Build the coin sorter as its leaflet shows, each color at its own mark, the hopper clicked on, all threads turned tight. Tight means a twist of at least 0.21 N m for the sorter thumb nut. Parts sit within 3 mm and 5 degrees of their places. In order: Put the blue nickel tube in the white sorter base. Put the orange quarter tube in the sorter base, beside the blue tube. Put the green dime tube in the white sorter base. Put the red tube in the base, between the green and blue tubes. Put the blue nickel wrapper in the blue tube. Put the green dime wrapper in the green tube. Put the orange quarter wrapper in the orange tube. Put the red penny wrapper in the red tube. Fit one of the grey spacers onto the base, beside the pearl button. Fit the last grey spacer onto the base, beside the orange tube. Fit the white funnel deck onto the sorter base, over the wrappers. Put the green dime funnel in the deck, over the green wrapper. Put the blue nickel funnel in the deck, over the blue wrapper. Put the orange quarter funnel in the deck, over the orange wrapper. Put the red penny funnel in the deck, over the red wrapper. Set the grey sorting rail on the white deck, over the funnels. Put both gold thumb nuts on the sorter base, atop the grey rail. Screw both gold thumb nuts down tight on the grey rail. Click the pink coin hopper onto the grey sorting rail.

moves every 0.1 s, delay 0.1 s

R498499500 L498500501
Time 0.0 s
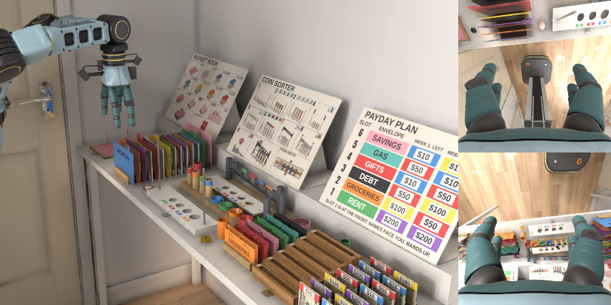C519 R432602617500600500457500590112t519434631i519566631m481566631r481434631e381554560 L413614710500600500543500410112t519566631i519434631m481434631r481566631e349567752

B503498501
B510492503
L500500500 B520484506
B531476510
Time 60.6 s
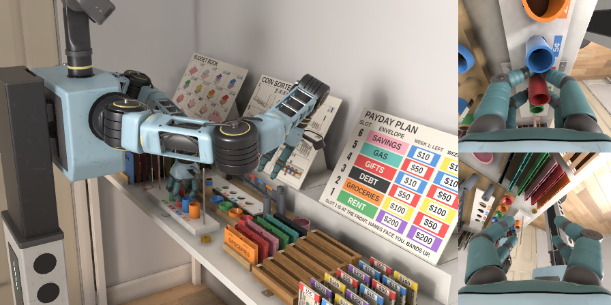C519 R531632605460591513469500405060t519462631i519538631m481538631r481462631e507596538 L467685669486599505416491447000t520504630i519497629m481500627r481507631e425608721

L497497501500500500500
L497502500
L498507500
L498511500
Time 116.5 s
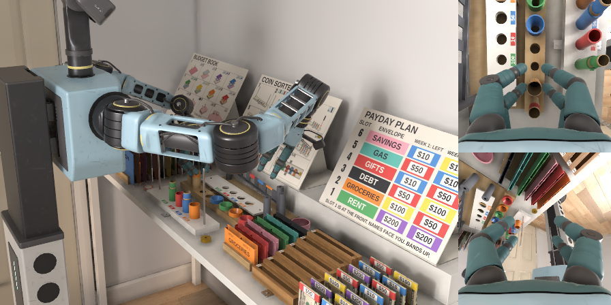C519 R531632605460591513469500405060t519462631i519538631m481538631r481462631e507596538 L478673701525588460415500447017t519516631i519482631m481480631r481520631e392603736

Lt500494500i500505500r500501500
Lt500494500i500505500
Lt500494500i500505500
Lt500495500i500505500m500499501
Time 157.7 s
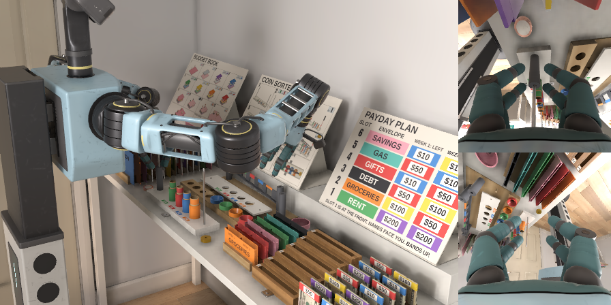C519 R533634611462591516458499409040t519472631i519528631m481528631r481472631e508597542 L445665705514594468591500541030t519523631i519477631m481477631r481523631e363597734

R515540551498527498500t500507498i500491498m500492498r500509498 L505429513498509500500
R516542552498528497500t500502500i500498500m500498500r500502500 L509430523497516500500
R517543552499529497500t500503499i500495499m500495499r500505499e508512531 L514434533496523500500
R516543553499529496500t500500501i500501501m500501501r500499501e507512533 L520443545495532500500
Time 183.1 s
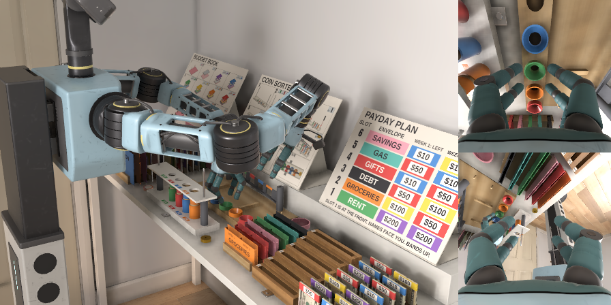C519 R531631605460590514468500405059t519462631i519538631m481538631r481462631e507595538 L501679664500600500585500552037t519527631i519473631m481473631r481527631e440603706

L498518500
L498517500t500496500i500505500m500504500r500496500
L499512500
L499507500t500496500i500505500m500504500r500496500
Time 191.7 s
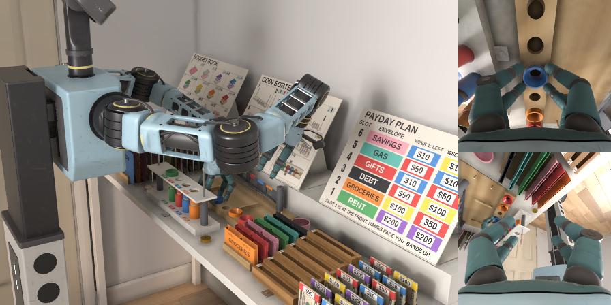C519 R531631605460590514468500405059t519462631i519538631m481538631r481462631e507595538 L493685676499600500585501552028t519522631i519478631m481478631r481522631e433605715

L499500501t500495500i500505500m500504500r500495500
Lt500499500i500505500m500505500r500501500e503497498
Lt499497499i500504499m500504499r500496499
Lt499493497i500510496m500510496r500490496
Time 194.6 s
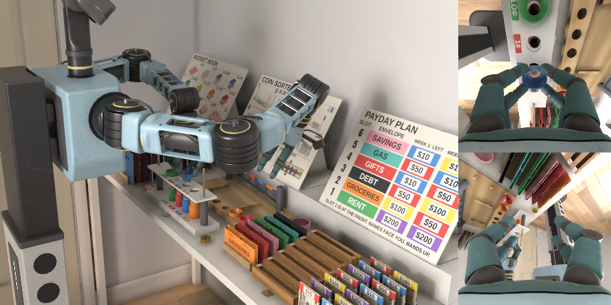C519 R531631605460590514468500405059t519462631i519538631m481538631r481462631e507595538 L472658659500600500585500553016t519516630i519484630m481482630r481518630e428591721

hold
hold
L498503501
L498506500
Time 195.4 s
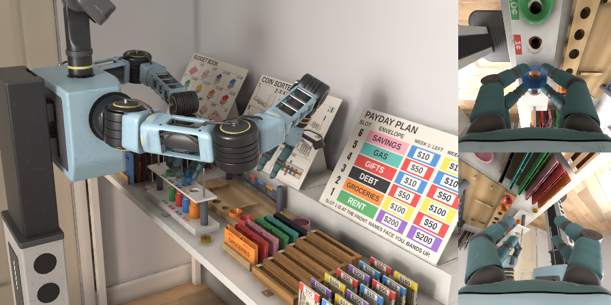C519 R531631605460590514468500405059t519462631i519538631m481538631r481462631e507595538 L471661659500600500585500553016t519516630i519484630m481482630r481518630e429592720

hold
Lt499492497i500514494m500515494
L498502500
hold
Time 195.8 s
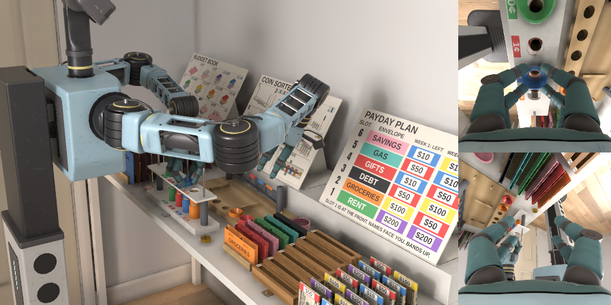C519 R531631605460590514468500405059t519462631i519538631m481538631r481462631e507595538 L471664659500600500585500553016t519516630i519484630m481482630r481518630e429593720

hold
hold
Lt500494498i500511496m500511496r500488496
Lt500498500i500504499m500504499r500496499
Lt500501500i500499500m500499500r500501500
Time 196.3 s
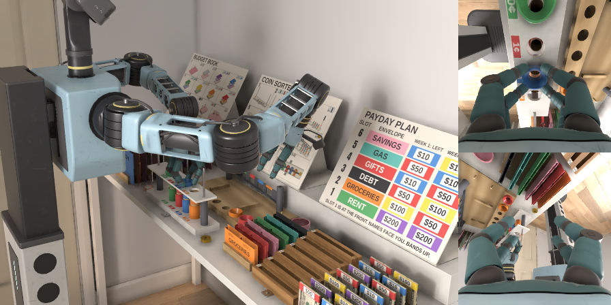C519 R531631605460590514468500405059t519462631i519538631m481538631r481462631e507595538 L471664659500600500585500553017t519516630i519484630m481482630r481518631e429593720

Lt500503500i500497500m500497500r500503500
Lt500505500i500495500m500495500r500505500
Lt499507500i500493500m500493500r500506500
Lt499506500r500505500
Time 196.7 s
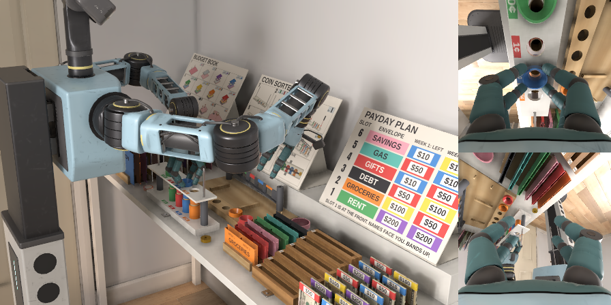C519 R531631605460590514468500405059t519462631i519538631m481538631r481462631e507595538 L471664659500600500585500553025t519521631i519479631m481478631r481522631e429593720

Lt500503500m500498500r500502500
L499498500t500501500
L499493500
L501487500t500502500i500498500m500499500r500501500
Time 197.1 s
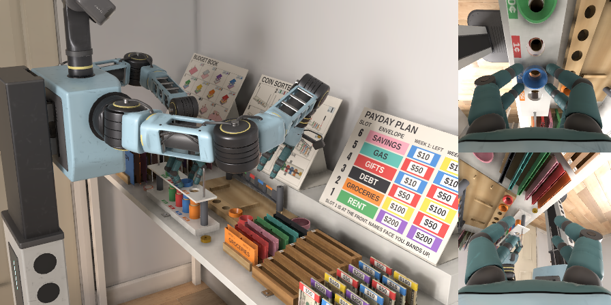C519 R531631605460590514468500405059t519462631i519538631m481538631r481462631e507595538 L471664659500600500585500553034t519525631i519475631m481475631r481525631e429593720

L514480498
L529476495
L548482490m500499500r500501500
L560494487
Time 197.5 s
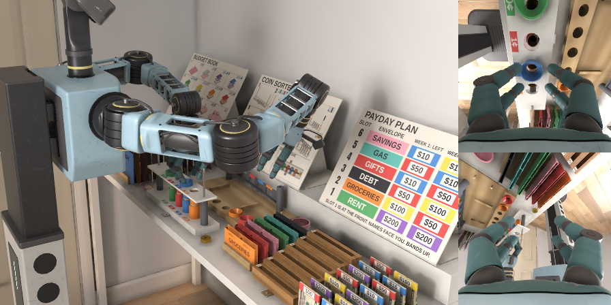C519 R530631605460590514468500405059t519462631i519538631m481538631r481462631e507595538 L476659658500600500585500553037t519527631i519473631m481474631r481526631e432591717

L565512486
L564527487
L557542488
L549551490
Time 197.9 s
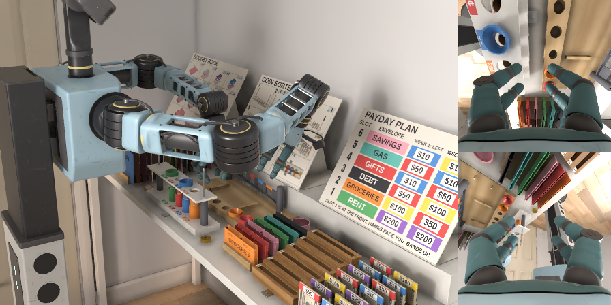C519 R531631605460590514468500405059t519462631i519538631m481538631r481462631e507595538 L496662654498600500585501553038t519527631i519473631m481473631r481527631e442596704

L535551493500500498500
L522543496
L511529498
hold
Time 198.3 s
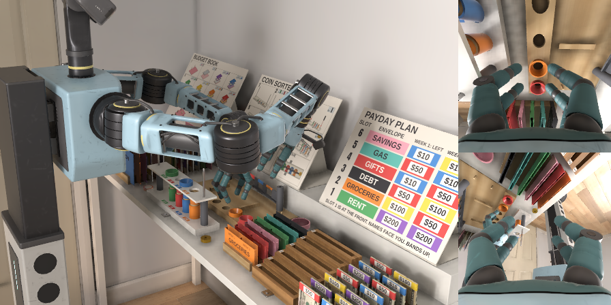C519 R531631605460590514468500405059t519462631i519538631m481538631r481462631e507595538 L507676652498600500585502553038t519527631i519473631m481473631r481527631e446604694

hold
hold
hold
hold
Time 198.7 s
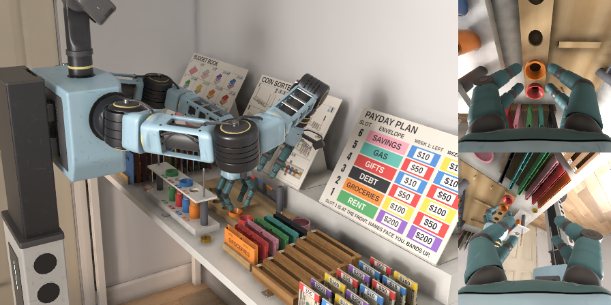C519 R531631605460590514468500405059t519462631i519538631m481538631r481462631e507595538 L508679652500600500585500553038t519527631i519473631m481473631r481527631e447605693

L498507501
L498514502
L498518502
L498516501t500496500i500504500m500504500r500495500
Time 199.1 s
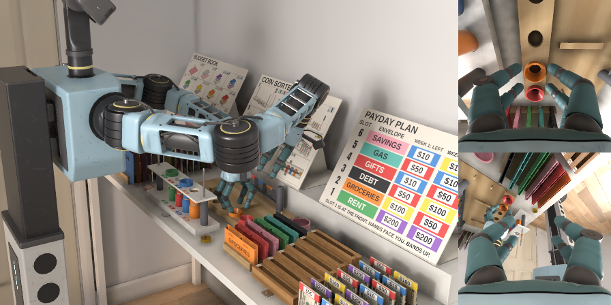C519 R531631605460590514468500405059t519462631i519538631m481538631r481462631e507595538 L508682652500600500585500553038t519527631i519473631m481473631r481527631e446606693

L498512500
L499507500t500496500i500504500m500504500r500495500
Lt500496500i500504500m500504500r500495500
Lt500496500i500504500m500504500r500495500
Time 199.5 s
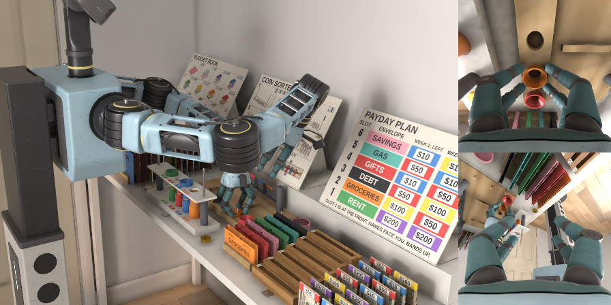C519 R531631605460590514468500405059t519462631i519538631m481538631r481462631e507595538 L508685652500600500585500553028t519522631i519478631m481478631r481521631e446608692

L498500500t500496500i500504500m500504500r500495500
Lt500496500i500504500m500504500r500495500
Lt500496500i500499500m500499500r500501500
Lt500498499i500504499m500504499r500495498
Lt500495498i500511497m500511497r500489496
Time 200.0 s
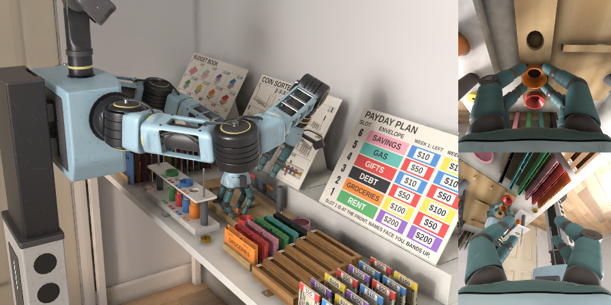C519 R531631605460590514468500405059t519462631i519538631m481538631r481462631e507595538 L508685652500600500585500553023t519518631i519479631m481480631r481519631e446608692

L498499500t500494498i500512496m500512496r500487496
L498493500r500489496
L499487500r500489496
L499484500t500494498
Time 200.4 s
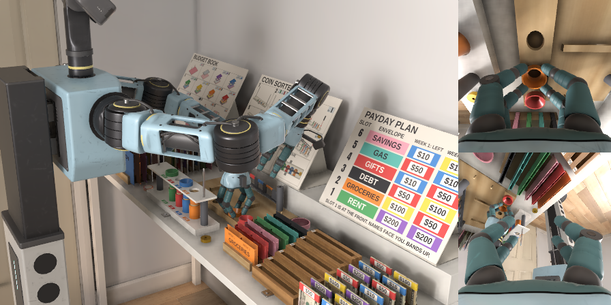C519 R531631605460590514468500405059t519462631i519538631m481538631r481462631e507595538 L508685652500600500585500553019t519517631i519482630m481482630r481517631e446607692

L499485501r500488496
hold
L498494501i500510497m500510497
hold
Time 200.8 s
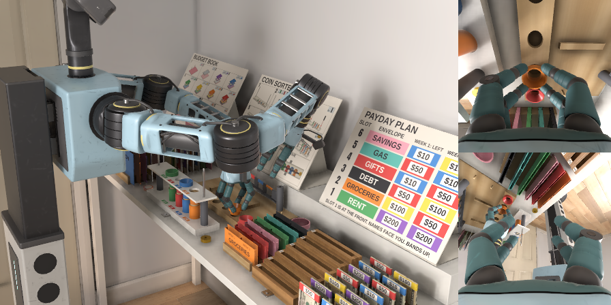C519 R531631605460590514468500405059t519462631i519538631m481538631r481462631e507595538 L508681652500600500585500553019t519517630i519482630m481482630r481517631e446606693

hold
L499499500
hold
hold
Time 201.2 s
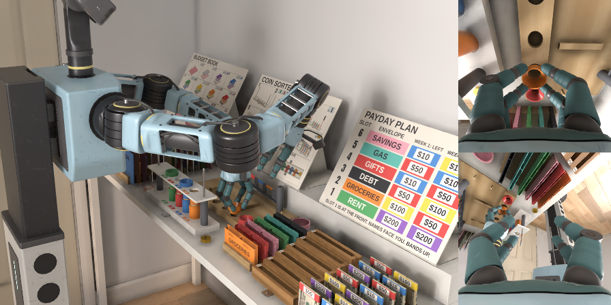C519 R531631605460590514468500405059t519462631i519538631m481538631r481462631e507595538 L508681652500600500585500553019t519517630i519482631m481482631r481517631e446605693

L494490504
L489479508
L479466515
L469458519t499494498i500512496m500512496r500487495e485472537
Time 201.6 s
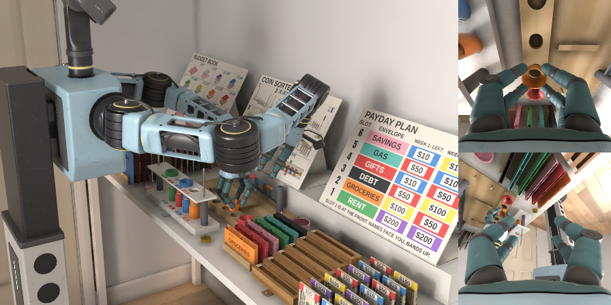C519 R531631605459590514468500405059t519462631i519538631m481538631r481462631e507595538 L506676654500600500585500553019t519517630i519482631m481482631r481517631e445603698

Re501499501 L461453518t499492497i500513495m500513495r500486494
L456451513i500514495m500514495r500484494
L452453502r500485494
L449459490m500515494
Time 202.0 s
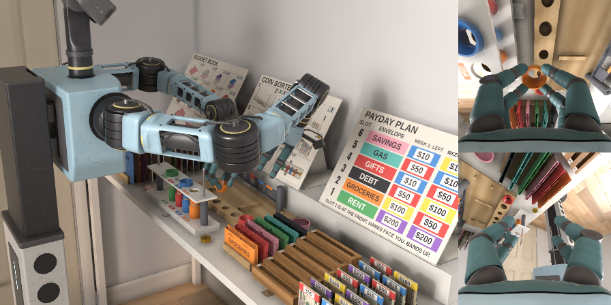C519 R530631605459590514468500405059t519462631i519538631m481538631r481462631e507595538 L494662658501600500585499553019t519517630i519482630m481482631r481516630e438593710

L449471478
L453484470
L465500475
L479512484
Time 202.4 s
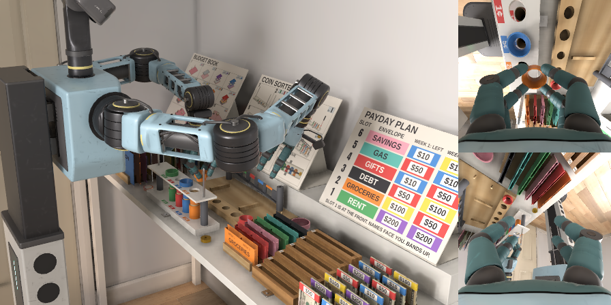C519 R530631605459590514468500405059t519462631i519538631m481538631r481462631e507595538 L480655650501600500585499553019t519517630i519482630m481482630r481516630e436588712

L490513493
hold
hold
L498501500
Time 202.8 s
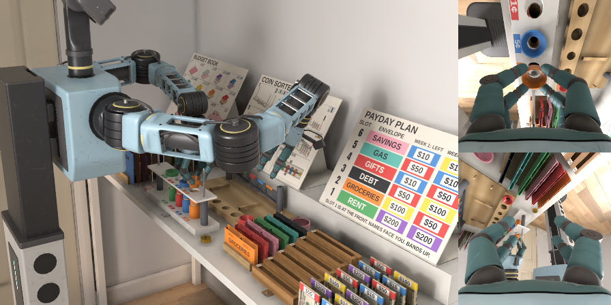C519 R531631605460590514468500405059t519462631i519538631m481538631r481462631e507595538 L478658649500600500585500553019t519517630i519482630m481482630r481516630e437590712

hold
hold
L498503500
L498506500
L498510499
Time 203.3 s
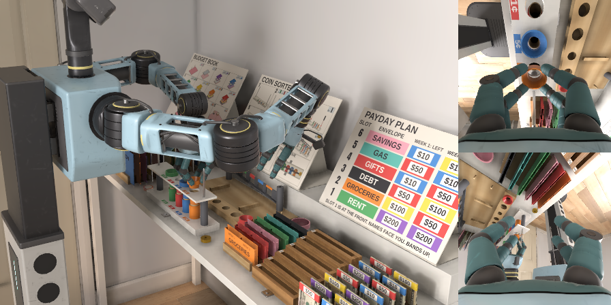C519 R531631605460590514468500405059t519462631i519538631m481538631r481462631e507595538 L478659649500600500585500553019t519517630i519482630m481482630r481516630e437590712

L498512500
L498513500
L498512500
L499508500
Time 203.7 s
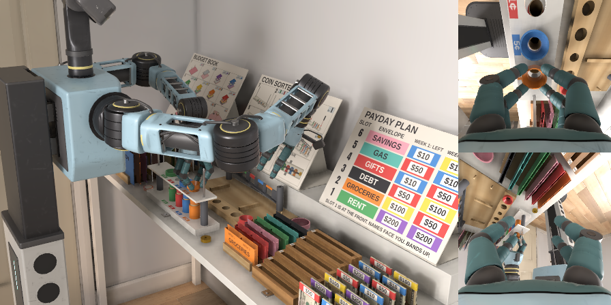C519 R531631605460590514468500405059t519462631i519538631m481538631r481462631e507595538 L478663648500600500585500553019t519517630i519482630m481482630r481516630e437592711

hold
hold
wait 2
Lt500496499i500508498m500507498r500493498
Lt500501500i500501500m500501500r500501500
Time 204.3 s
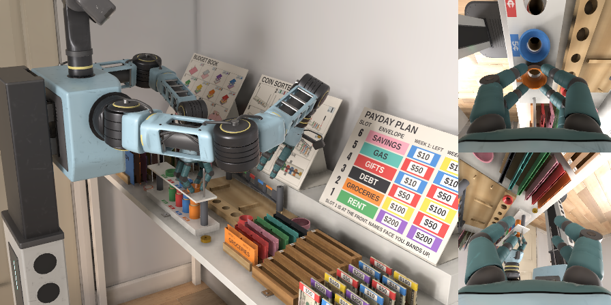C519 R531631605460590514468500405059t519462631i519538631m481538631r481462631e507595538 L478664648500600500585500553019t519517630i519482631m481482631r481517631e437593711

Lt500502500i500498500m500498500r500502500
Lt500504500i500496500m500496500r500504500
Lt500504500i500495500m500495500r500504500
hold
Lt500502500r500503500
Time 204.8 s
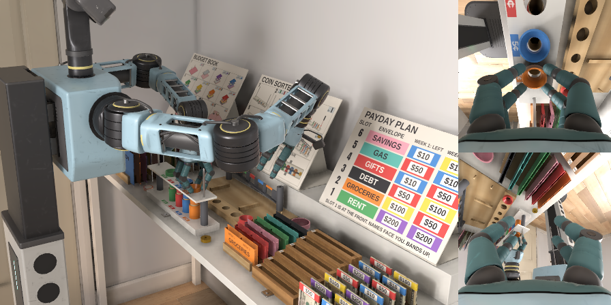C519 R531631605460590514468500405059t519462631i519538631m481538631r481462631e507595538 L478664648500600500585500553028t519522630i519477631m481478631r481521631e437593711

Lt500502500r500503500
L498497500i500499500m500499500
L498492500t500502501m500499500
L504485503t500503501i500497500m500497500r500503500
L514476507
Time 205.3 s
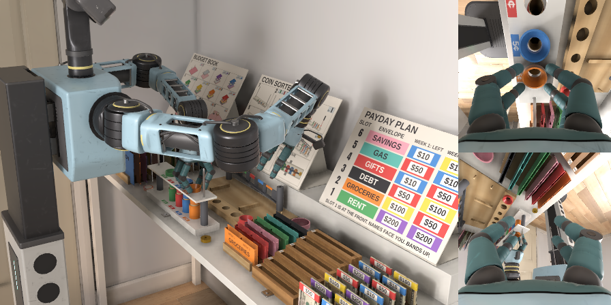C519 R531631605460590514468500405059t519462631i519538631m481538631r481462631e507595538 L478663648500600500585500553033t519525631i519476631m481476631r481525631e437592711

L529474511
L544477513
L555491510
L558509503
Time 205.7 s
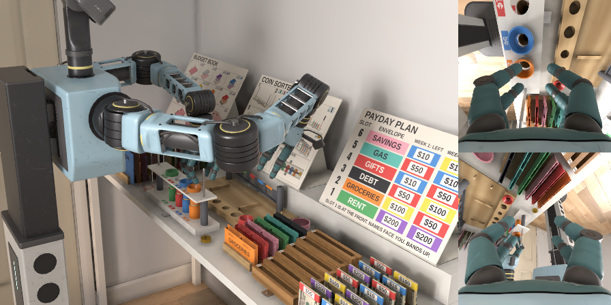C519 R530631605460590514468500405059t519462631i519538631m481538631r481462631e507595538 L487656651500600500585500553037t519527631i519473631m481473631r481527631e439590708

L555526494
L551538484
L546544476
L541546469
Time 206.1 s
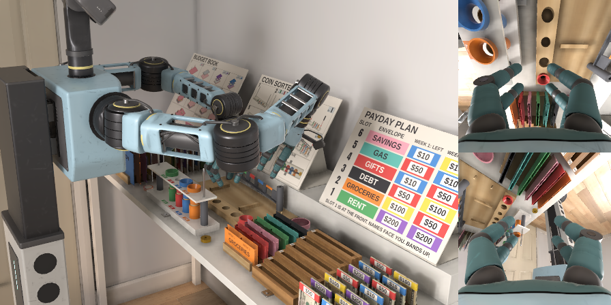C519 R531631605460590514468500405059t519462631i519538631m481538631r481462631e507595538 L505663650498600500585502553038t519527631i519473631m481473631r481527631e447597695

L533542469
L522537476
L512527485
L504516492
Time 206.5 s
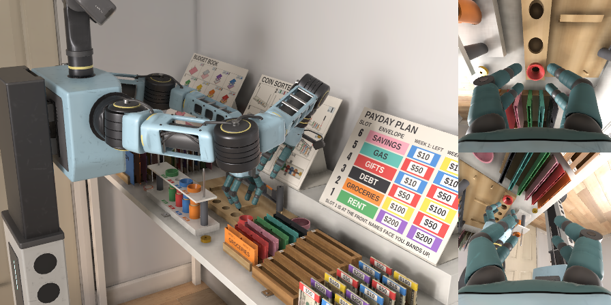C519 R531631605460590514468500405059t519462631i519538631m481538631r481462631e507595538 L515676641498600500585502553038t519527631i519473631m481473631r481527631e450605678

hold
hold
hold
L499500500
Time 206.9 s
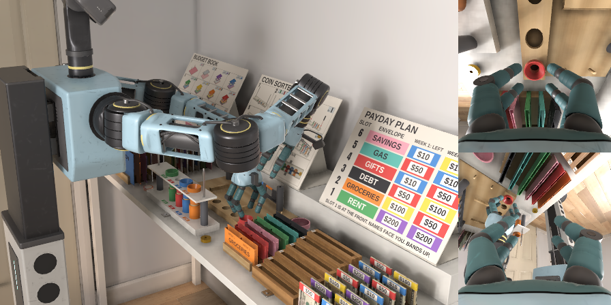C519 R531631605460590514468500405059t519462631i519538631m481538631r481462631e507595538 L516679640500600500585500553038t519527631i519473631m481473631r481527631e450606677

hold
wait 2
L497507501
L497513501
L497517501
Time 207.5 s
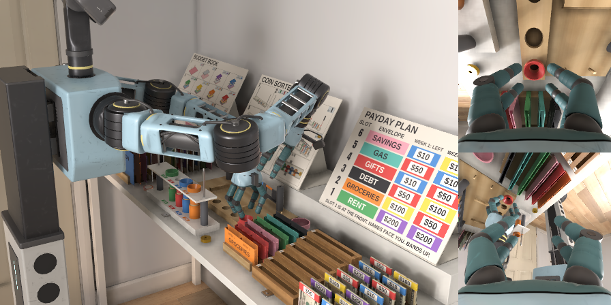C519 R531631605460590514468500405059t519462631i519538631m481538631r481462631e507595538 L516680640500600500585500553038t519527631i519473631m481473631r481527631e450607676

L498516501t500494500i500505500m500505500r500495500
L498512500
L498507500t500494500i500505500m500505500r500495500
Lt500494500i500505500m500505500r500495500
